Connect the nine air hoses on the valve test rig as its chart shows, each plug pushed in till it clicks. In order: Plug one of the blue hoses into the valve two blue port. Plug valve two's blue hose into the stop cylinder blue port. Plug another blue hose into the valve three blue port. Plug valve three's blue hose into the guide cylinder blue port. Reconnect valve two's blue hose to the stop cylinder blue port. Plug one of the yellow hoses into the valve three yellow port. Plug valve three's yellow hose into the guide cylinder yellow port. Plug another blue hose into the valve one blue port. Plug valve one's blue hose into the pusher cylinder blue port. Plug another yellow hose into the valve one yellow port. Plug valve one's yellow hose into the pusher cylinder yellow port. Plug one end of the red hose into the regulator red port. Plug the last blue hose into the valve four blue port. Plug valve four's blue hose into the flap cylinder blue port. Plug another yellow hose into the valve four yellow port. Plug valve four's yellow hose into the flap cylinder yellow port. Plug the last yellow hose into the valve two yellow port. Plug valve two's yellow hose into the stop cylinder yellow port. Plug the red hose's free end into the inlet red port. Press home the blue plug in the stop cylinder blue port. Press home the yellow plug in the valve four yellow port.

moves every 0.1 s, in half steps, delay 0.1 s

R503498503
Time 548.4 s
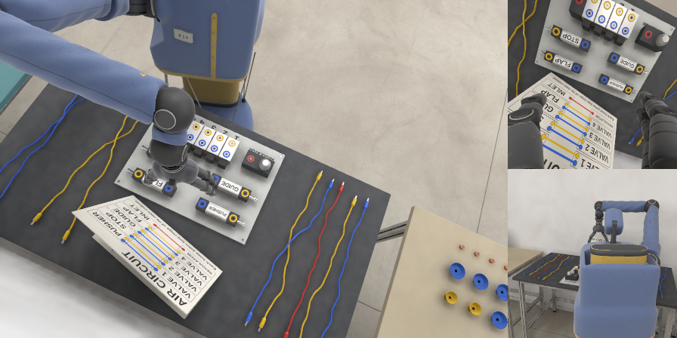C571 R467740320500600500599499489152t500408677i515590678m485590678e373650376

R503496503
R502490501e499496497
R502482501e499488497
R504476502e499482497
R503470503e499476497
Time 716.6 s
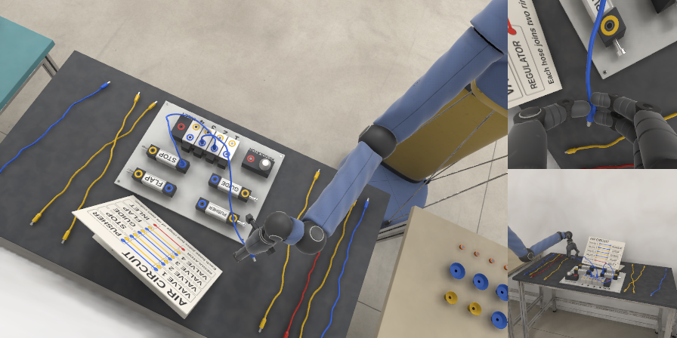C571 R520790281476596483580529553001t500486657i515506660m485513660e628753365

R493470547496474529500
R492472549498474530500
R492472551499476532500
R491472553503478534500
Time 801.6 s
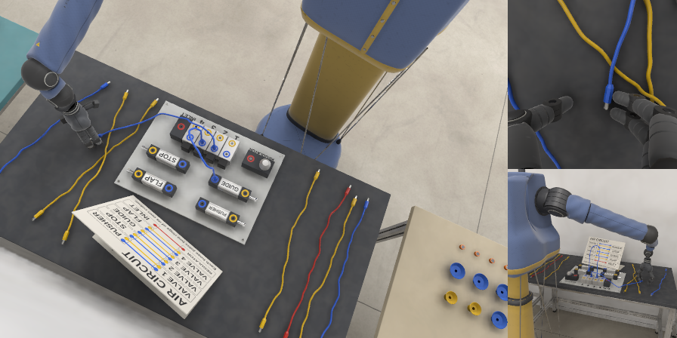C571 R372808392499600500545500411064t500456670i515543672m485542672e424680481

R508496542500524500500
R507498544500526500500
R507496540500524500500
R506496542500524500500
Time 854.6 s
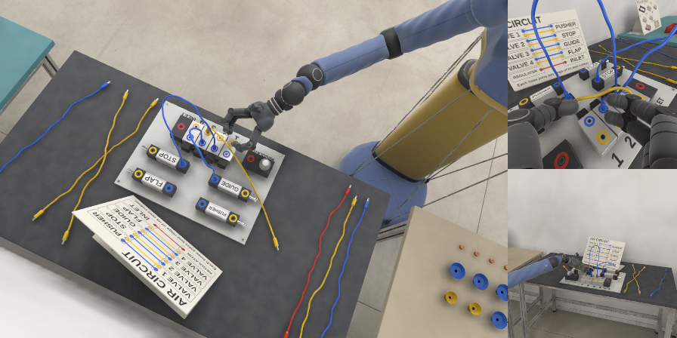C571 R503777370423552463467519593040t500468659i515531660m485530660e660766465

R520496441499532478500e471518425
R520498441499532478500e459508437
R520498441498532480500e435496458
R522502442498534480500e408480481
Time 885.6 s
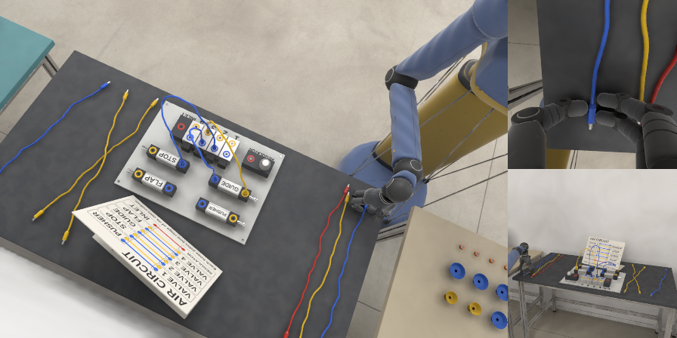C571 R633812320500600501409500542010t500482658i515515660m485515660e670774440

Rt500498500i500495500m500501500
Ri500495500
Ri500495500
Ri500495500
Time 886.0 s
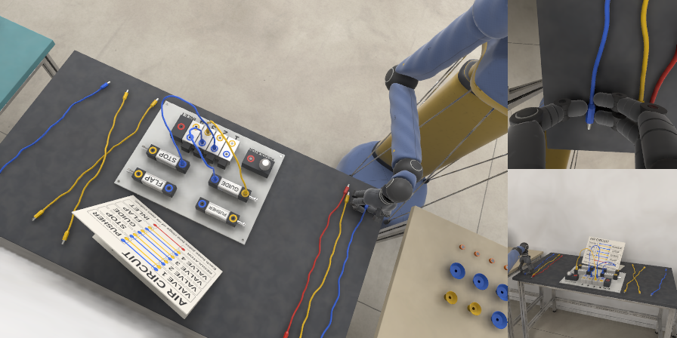C571 R633812320500600501409500542009t500481658i515510660m485515660e670774440

Ri500495500
Ri500495500
Rt500502500i500499500m500499500
Rt500506498i500498498m500496498
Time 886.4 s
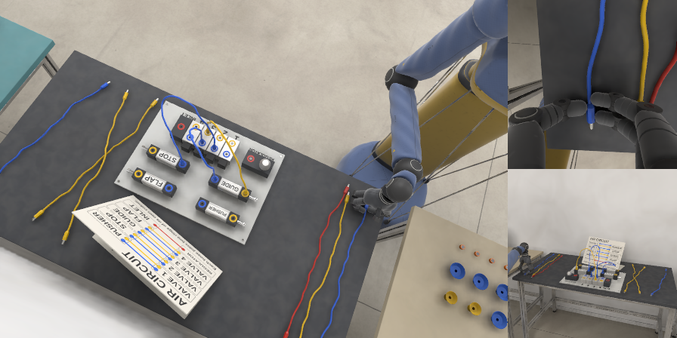C571 R633812320500600501409500542008t500480658i515506660m485515660e670774440

Rt500509497i500496497m500494498
Rt500509496i500494497m500493497
Ri500494497
Rt500508496
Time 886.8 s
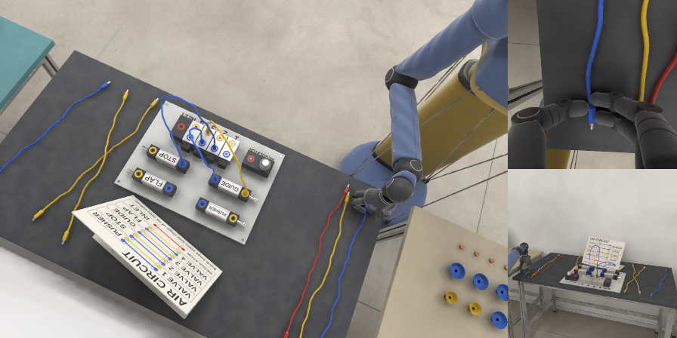C571 R633812320500600501409500542005t500483658i515506660m485514660e670774440

hold
hold
hold
hold
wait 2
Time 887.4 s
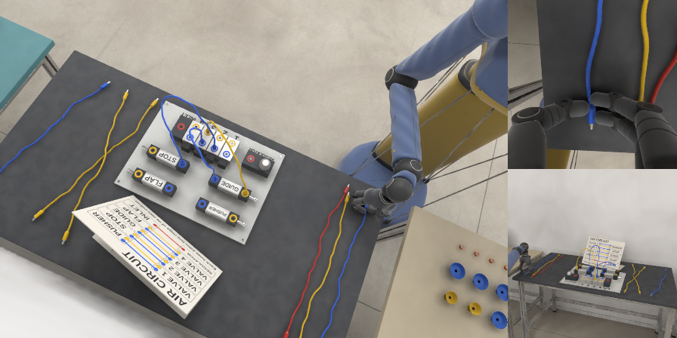C571 R633812320500600501409499542004t500484658i515506660m485515660e670774440

hold
hold
hold
hold
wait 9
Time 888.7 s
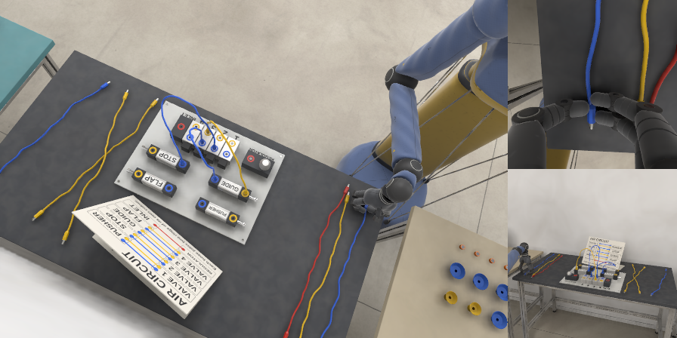C571 R633812320500600501409499542004t500484657i515506660m485515660e670774440

hold
hold
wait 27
R502496501t500511494i500490494m500489495
R502490501t500516491i500486492m500485493
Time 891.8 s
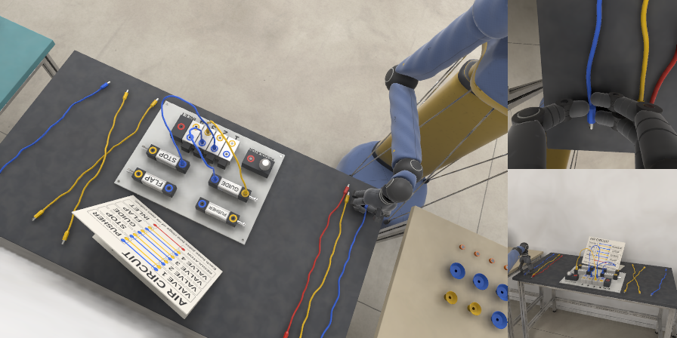C571 R633812320500600501409499542004t500484657i515506660m485515660e670774440

R502482501t500516491i500486491m500485492
R502474501t500516491i500486491m500485492
R494460508
R484444517499500502500
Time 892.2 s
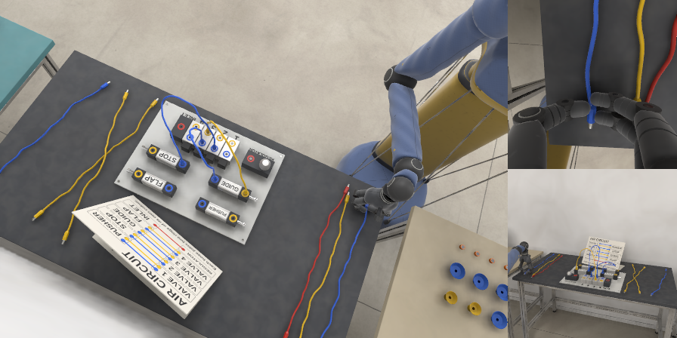C571 R633808320500600501409499542002t500485657i515506660m485514660e668774440

R463432530495506511500i500485491e451486534
R446432540489514521500e432476563
R433438546483520525500e437468582
R429446546478520526500e453466586
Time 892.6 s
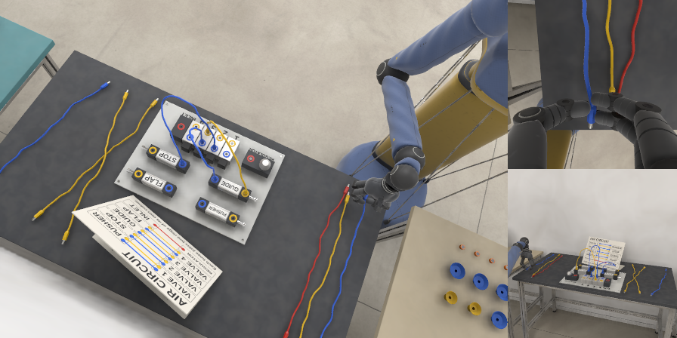C571 R623795327490599496413493548002t500486657i515506661m485514660e656769451

R422454545477522525500
R422462545477522523500
R424466542475522522500
R422470541475524522500
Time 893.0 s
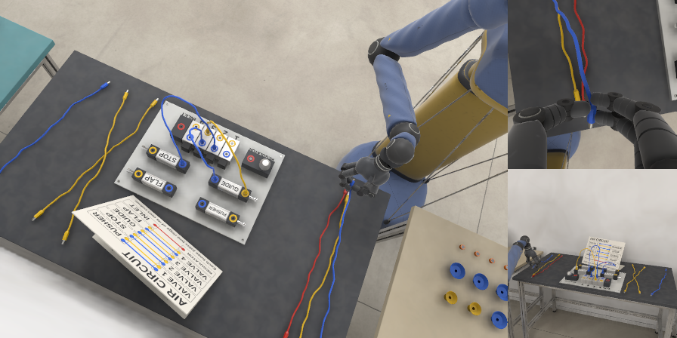C571 R606786336472594483423489563001t500486657i515505661m485514660e652763467

R422474541474526521500
R423478539474526521500
R425480538475528522500
R424482535477528523500
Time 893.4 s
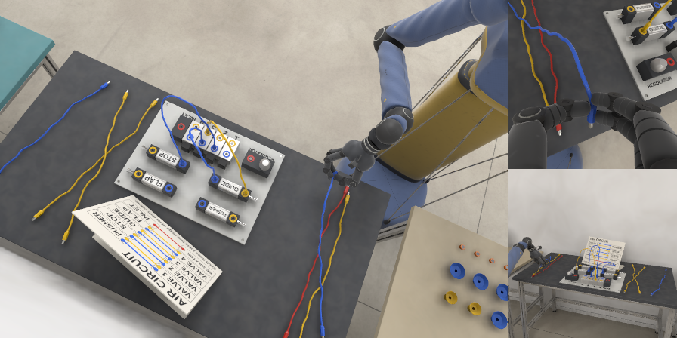C571 R589781344456586473437492577002t500486657i515506661m485514660e660761476

R419484538477526525500e598514504
R424488537477526525500e625522487
R424488537476526527500e581504504
R420490536477524529500e543494516
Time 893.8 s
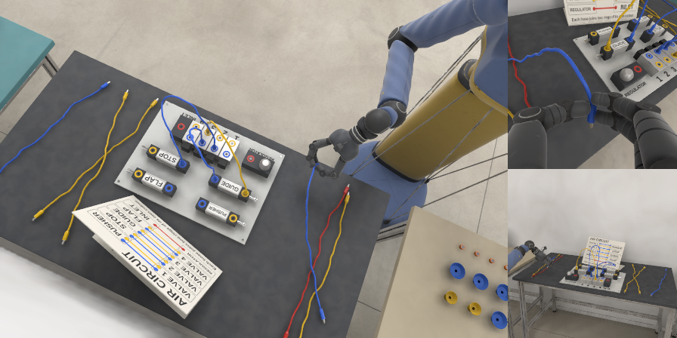C571 R572777351438573470453497588001t500486656i515506661m485514660e678763476

R415494536479520530500e526494520
R411494536480518533500e514492519
R407496535479516535500e503492519
R404498533480514537500e493492517
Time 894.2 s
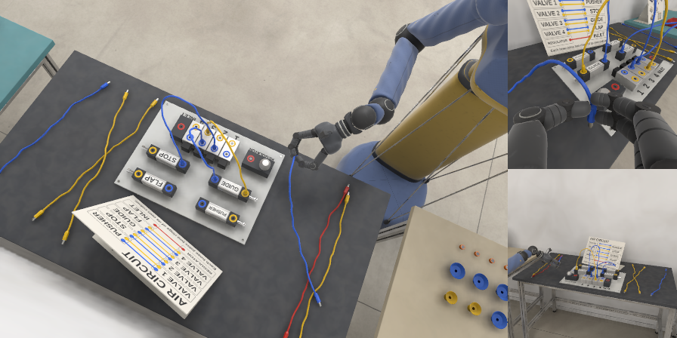C571 R553776358421554470466503594001t500486657i515505661m485514660e680762480

R401502534482508538500
R399504533482504538500
R395510532484502537500e459494509
R393514527487500536500e449496498
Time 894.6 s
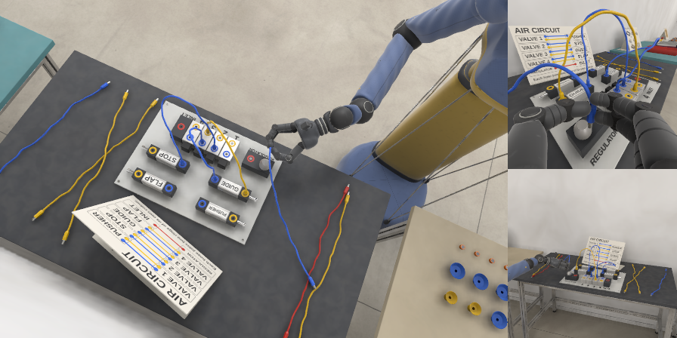C571 R531775365409528469470507595000t500486657i515505661m485513660e674760482

R392520520491498531500e438498487
R392526513494498526500t500516491i500485490m500485492e433500478
R407530504496498514500
R425530497
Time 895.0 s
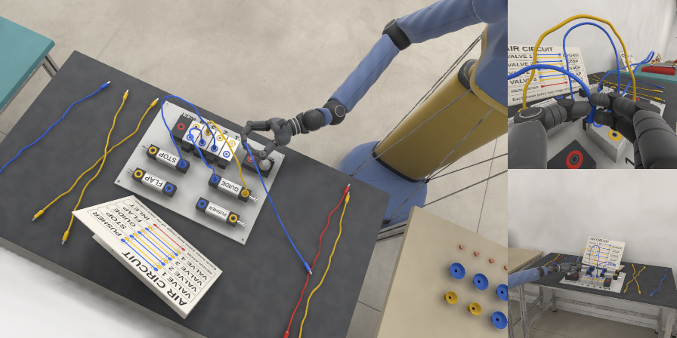C571 R509780369406507467467506594000t500487657i515505661m485513659e661760478

R450528490
R468524489500500500500
R486512492
hold
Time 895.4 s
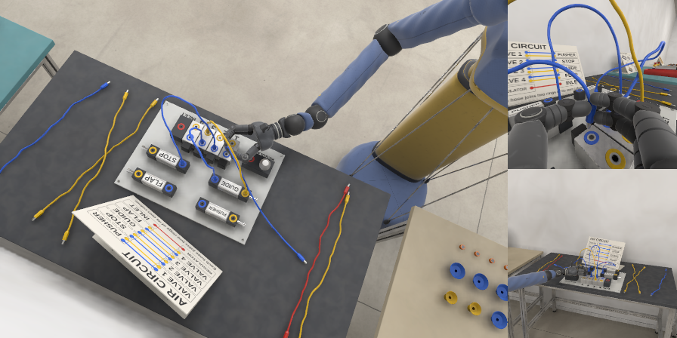C571 R498785367406506466467506594000t500487657i515505661m485512659e656762473

hold
hold
hold
hold
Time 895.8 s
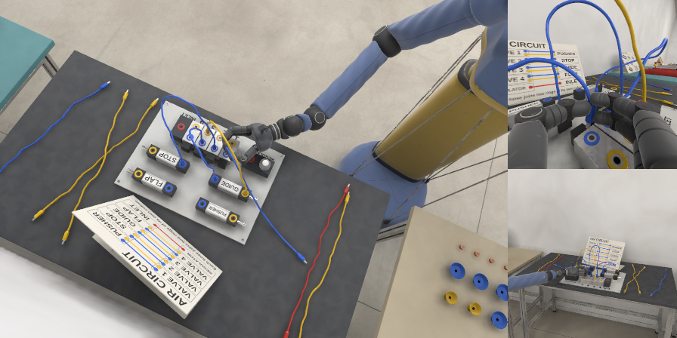C571 R498786367406506466467506594000t500487658i515505661m485512659e656762473

hold
R502502501509500499500
R502508501520500500500
R502510501525498497500
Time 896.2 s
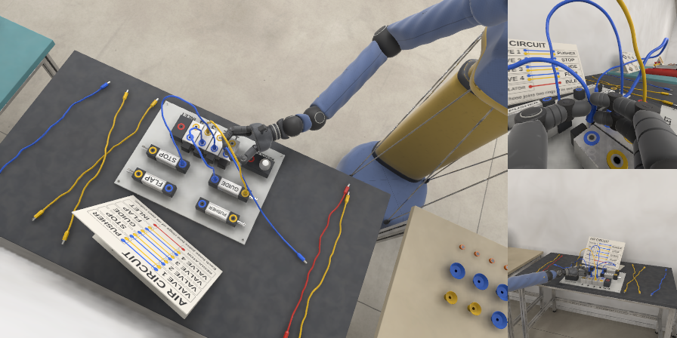C571 R498786367406508466467502594000t500486658i515505661m485513660e655761474

R503510499523498497500
R502510501
R504510500504500500500e491498501
R504510500
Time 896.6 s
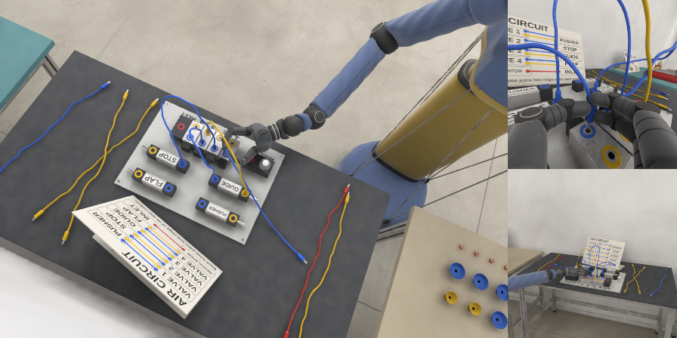C571 R498790367407514467466491594000t500486658i515505661m485513660e653760475

R502508501
R504506502
R504506500
R504508500
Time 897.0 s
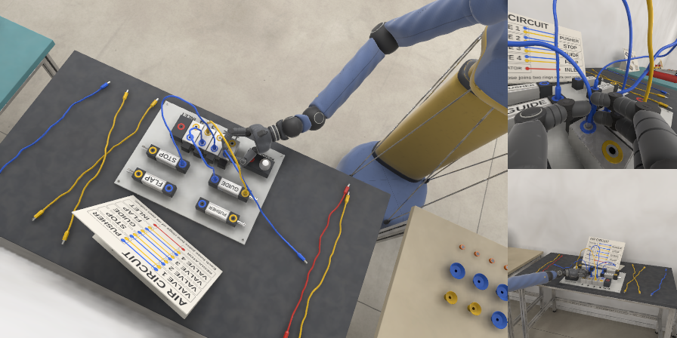C571 R498791367407514467466491594000t500486658i515506662m485512660e653760475

R504510500
R504516500
R503522499
R503526499
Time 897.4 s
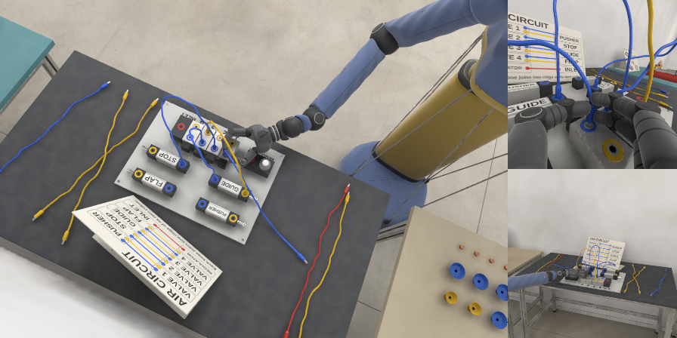C571 R498792367407514467466491594000t500486658i515506662m485512660e653760474

R502528501
R502530501
hold
hold
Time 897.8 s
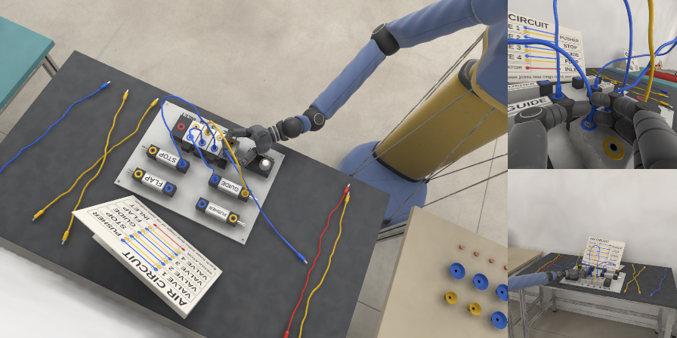C571 R498792367406513467466491594000t500486658i515506662m485512660e653760474

hold
R503522499
R503516499
R503512499
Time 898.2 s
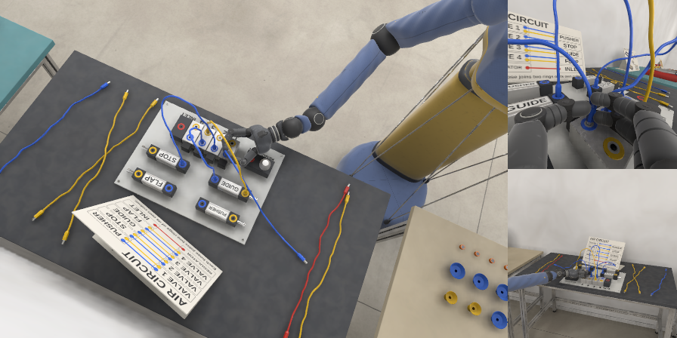C571 R498792367407514467466491594000t500486658i515506662m485512660e653761474

R503510499
R503508499
hold
hold
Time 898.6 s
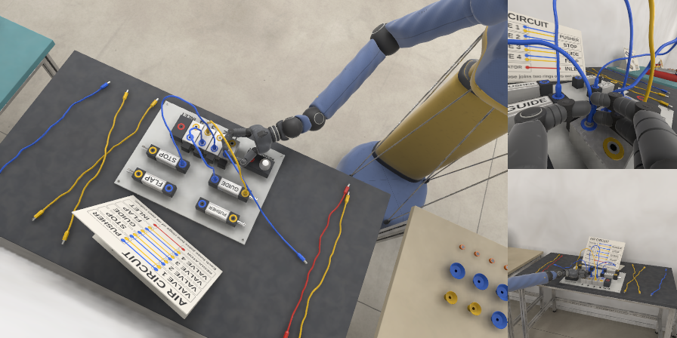C571 R498792367407514467466491594000t500486658i515506662m485512660e653761474

Rt500515491i500486490m500487493
Rt500506496i500497495m500495497
Rt500496500i500509498m500504500
Rt500492501i500513498m500507500
Rt500492502i500512499m500508501
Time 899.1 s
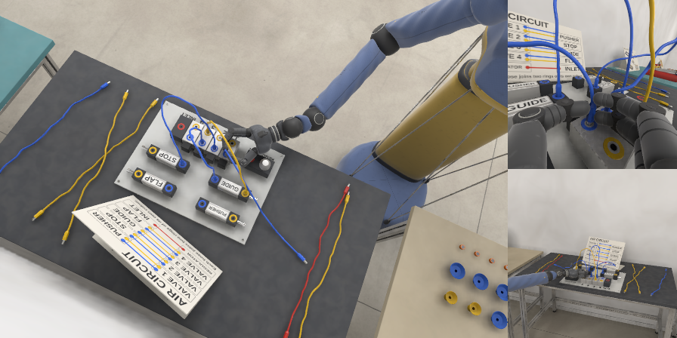C571 R499793367407514467466491593010t500482658i515514660m485516659e653761474

Rt500494501
Rt500498500i500503500m500502500
Ri500499500
R504488502t500501500
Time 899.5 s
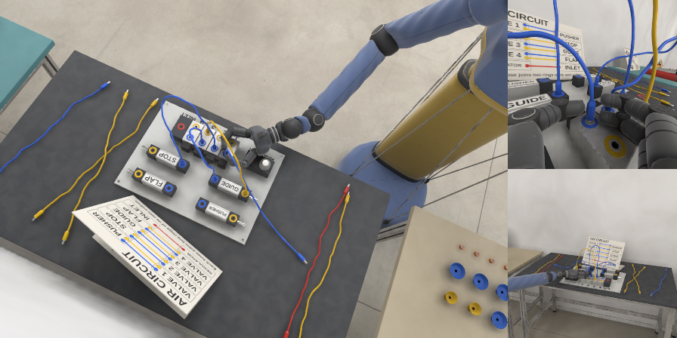C571 R498794367407514467466491593021t500477659i515521660m485521660e653761474

R502478501e490492509
R502476501t500501500
R502484501
hold
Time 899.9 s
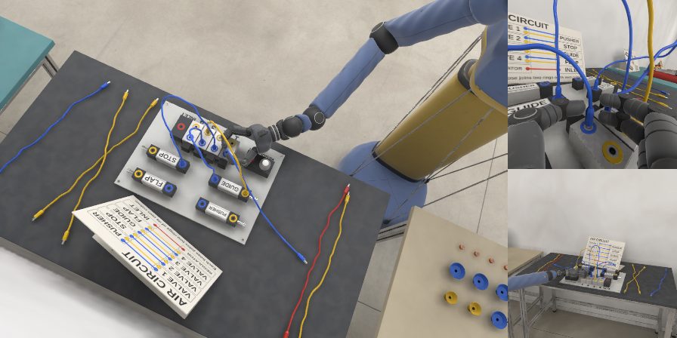C571 R498790367407514467466491593020t500478659i515520660m485521660e652760475

hold
Rt500505500i500495500m500495500
hold
Rm500495500
Rt500498500i500495500m500495500
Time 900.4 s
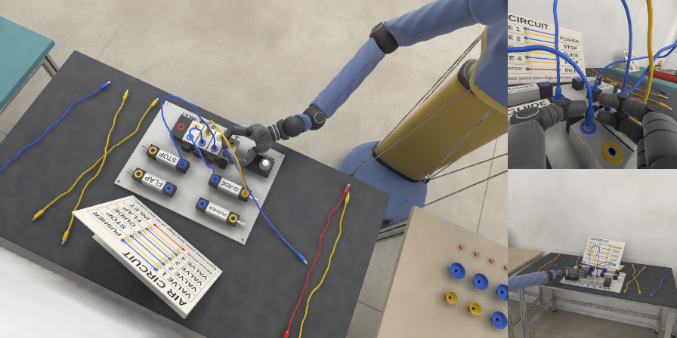C571 R498790367407514467466491593012t500482659i515516660m485517660e652760475

Rm500495500
Ri500495500m500495500
Ri500495500m500495500
Ri500495500m500501500
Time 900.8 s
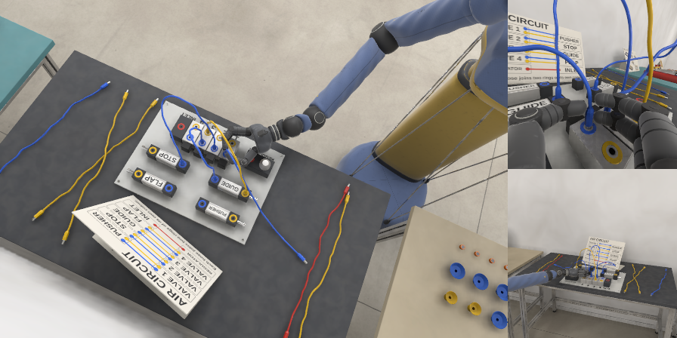C571 R498790367407514467466491594010t500479659i515511660m485512660e652760475

Rt500505498i500499499m500498498
Rt500512494i500495496m500493495
Rt500518490i500490493m500486492
Rt500518490i500488493m500485492
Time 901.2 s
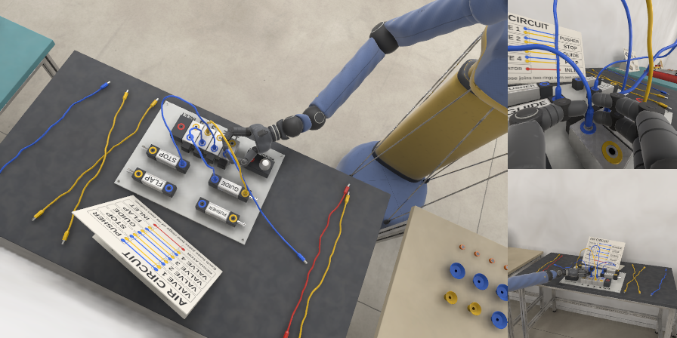C571 R498790367407514467466491593004t500483657i515508658m485512660e652760475

Rm500484492
Ri500490495
hold
Rt500516491m500483492
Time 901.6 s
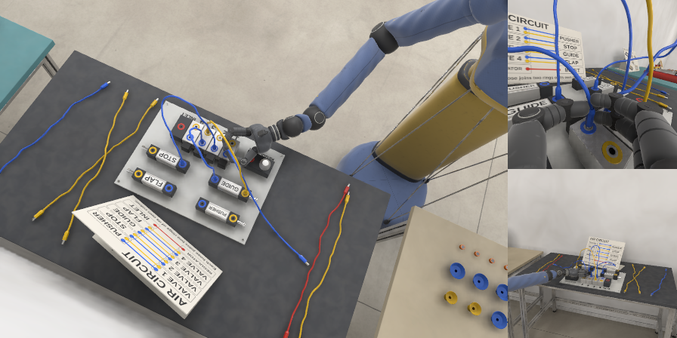C571 R498790367407514467466491593002t500485657i515506658m485512660e652760475

Ri500490494
hold
R503504499
R503514499
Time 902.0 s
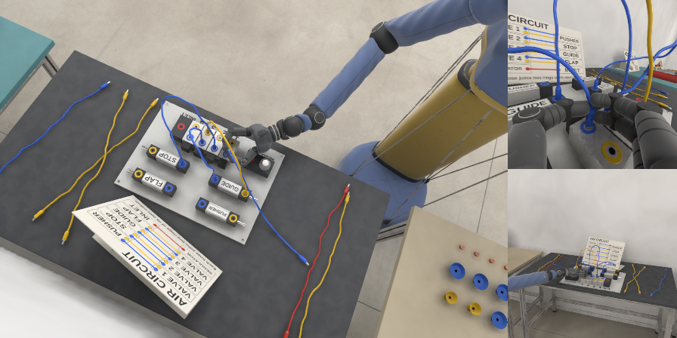C571 R498790367407514467466491593002t500485657i515506658m485512660e652760475

R502520501
R504524502
R502524501
R501518498
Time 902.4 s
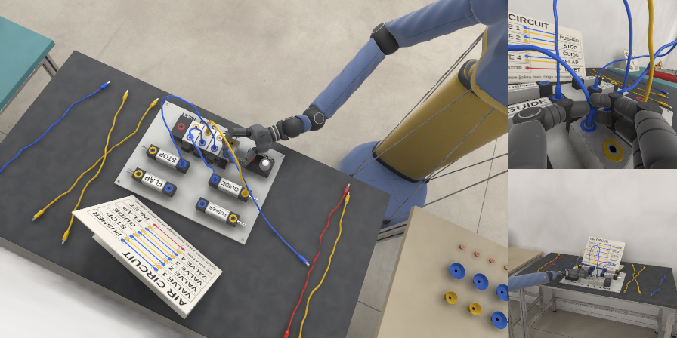C571 R498792367407514467466491594001t500485657i515505658m485512661e653760474

hold
hold
R502514501
R502508501
R502502501
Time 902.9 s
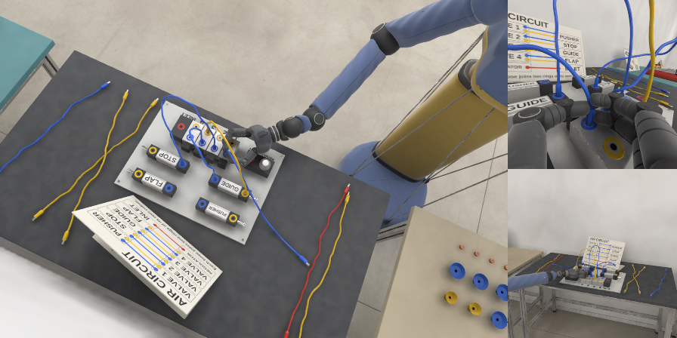C571 R498792367407514467466491594001t500485657i515505658m485512661e653760474

R503498499
R503496499
hold
hold
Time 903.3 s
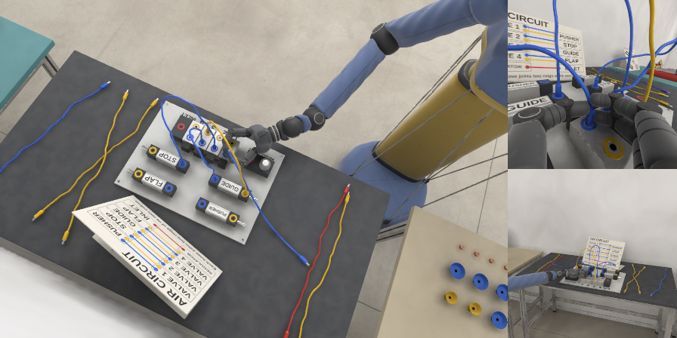C571 R498792367407514467466491594001t500485657i515505658m485512661e653760475

R503500499
R503504499
hold
Ri500490494
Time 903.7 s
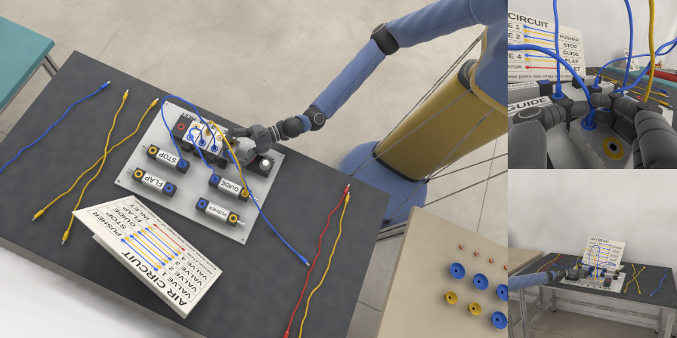C571 R498792367407514467466491594001t500485657i515505658m485512661e653760474

Rt500511494i500496497m500489494
Rt500500499i500508500m500501497
Rt500492502i500516502m500509499
Rt500490502i500516502m500510499
R502500501t500490502i500513502m500510500
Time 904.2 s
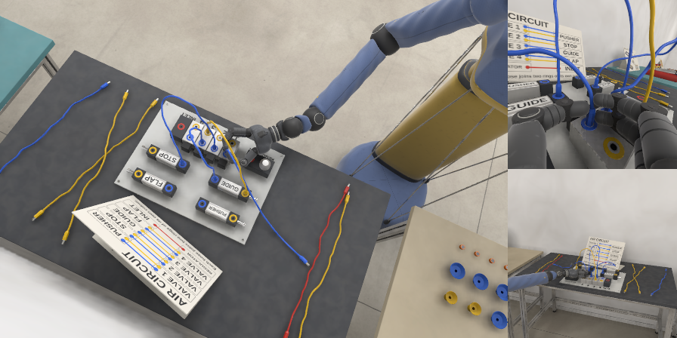C571 R498793367407514467466491594013t500481658i515516659m485517660e653761474

Rt500496500i500505501m500504501
Rt500500499i500501500m500501500
R504494500t500500499
R512490503
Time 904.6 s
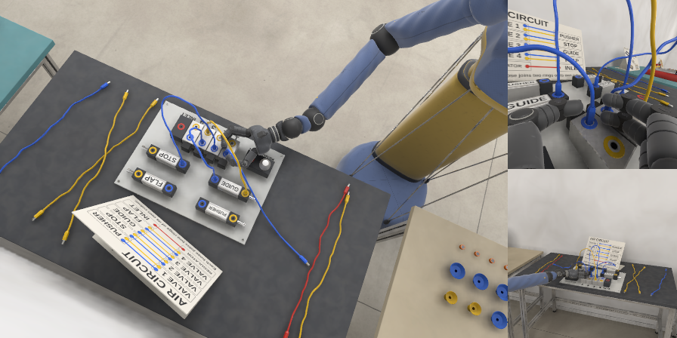C571 R498793367407514467466491593026t500475658i515524660m485523660e653760474

R523484507e506494518
R539476514e518492529
R554470521e532490537
R568464524e545488543
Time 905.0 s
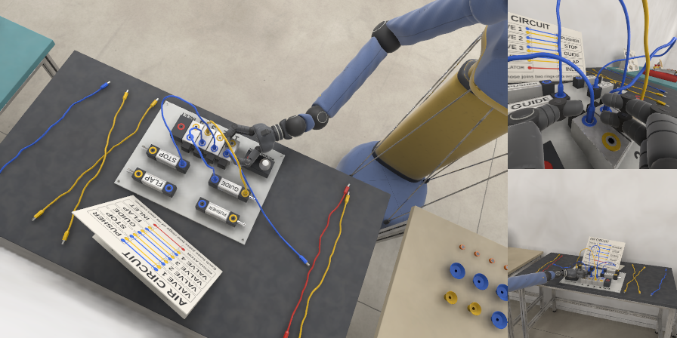C571 R504790369407514467466491594026t500475658i515524660m485523660e658759480

R575458523t500496500i500504500m500505500e549486543
R568456505t500493500i500507500m500507500e541494526
R554456479498502499500e527504503
R546462459496504490500m500504500
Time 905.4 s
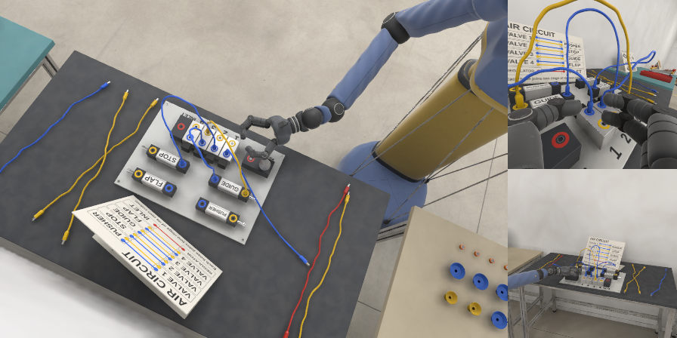C571 R518782371407514467466491593036t500470658i515528660m485528660e667758485

R545470450490506478500
R543480449485508470500
R539486454484510467500
R536488456482510466500e510524450
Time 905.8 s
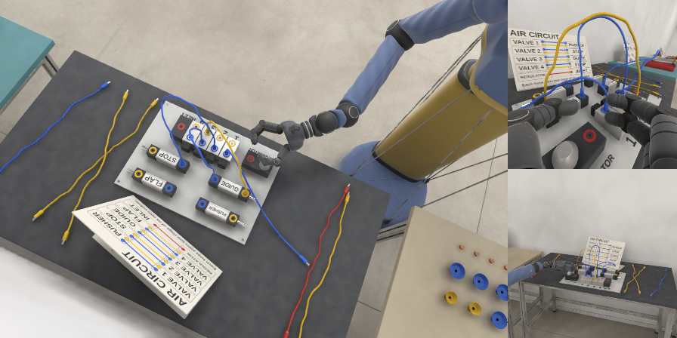C571 R527777361409527470470504595040t500468658i515530660m485531660e672763476

R533492458481510468500e506522450
R532494455481512468500e507524442
R533496453482512466500
R533496453482512466500
